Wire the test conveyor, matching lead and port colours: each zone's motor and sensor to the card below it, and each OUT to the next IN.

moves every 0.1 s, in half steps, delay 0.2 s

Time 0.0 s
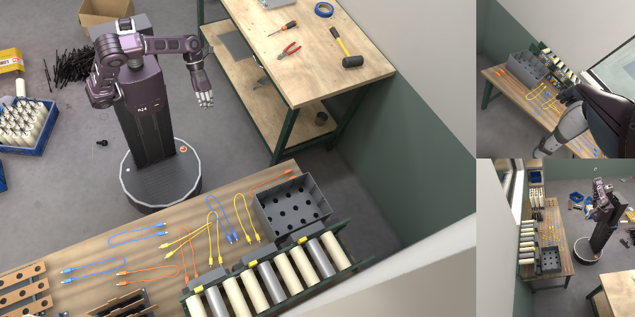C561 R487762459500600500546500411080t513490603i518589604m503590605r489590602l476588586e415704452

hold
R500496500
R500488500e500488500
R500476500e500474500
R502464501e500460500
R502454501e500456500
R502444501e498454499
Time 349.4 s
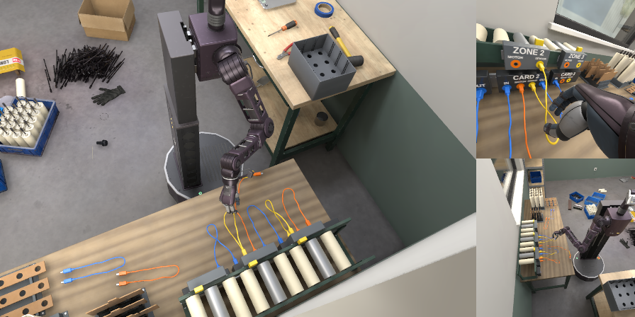C561 R519831375535592485463499407021t512522604i520556605m505556605r492534555l482533550e543808460

B434515536
B437514534
B440513532
B446512529
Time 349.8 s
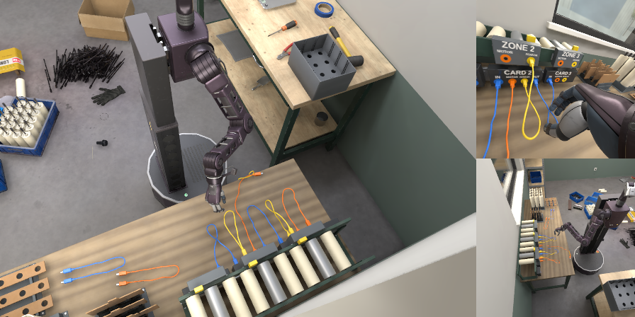C561 R507831376537592489472500404021t512522604i520556605m505556605r492534555l482533550e526808462

B456510524
B467508518
B478505512
B490502506
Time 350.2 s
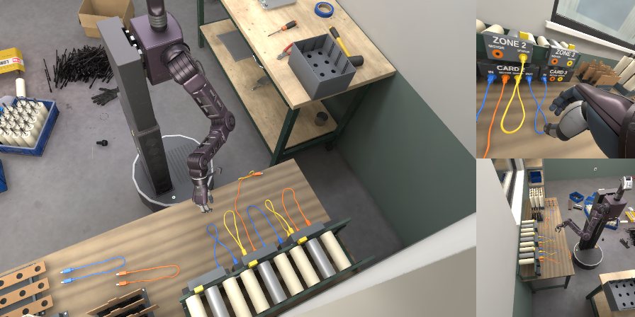C561 R496831375537592492479500402021t512522604i520556605m505556605r492534555l482533550e507808463

hold
hold
hold
hold
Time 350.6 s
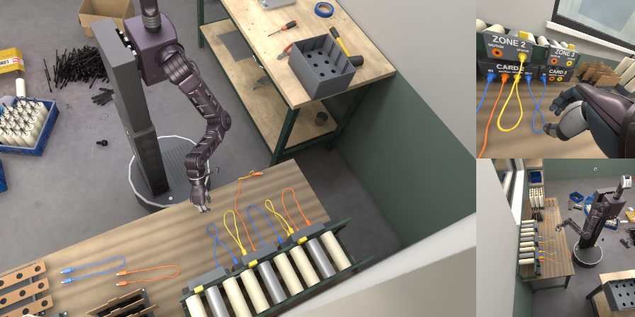C561 R495831376537592492481499402021t512522604i520556605m505556605r492534555l482533550e502808463

hold
hold
hold
R513504513500494500500
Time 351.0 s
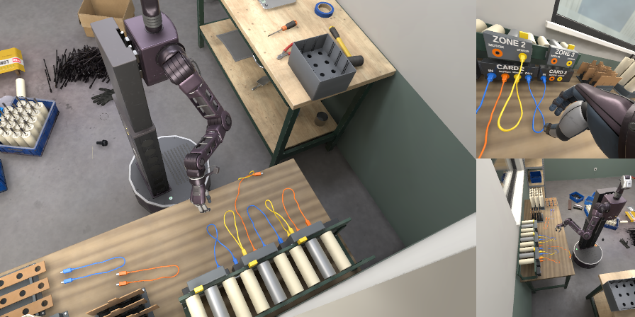C561 R494831376537592492481499402021t512522604i520556605m505556605r492534555l482533550e502808463

R524510524501488498500
R529520541501482498500
R529526554501476498500
R533532567499470497500
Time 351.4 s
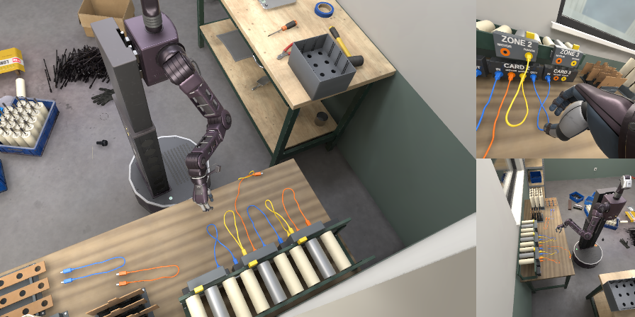C561 R497833379538592495486500401021t512522604i520556605m505556605r492534555l482533550e502809465

R536534577499468497500
R539536580501466498500
R540538583501464496500
R541538581501464496500e490496558
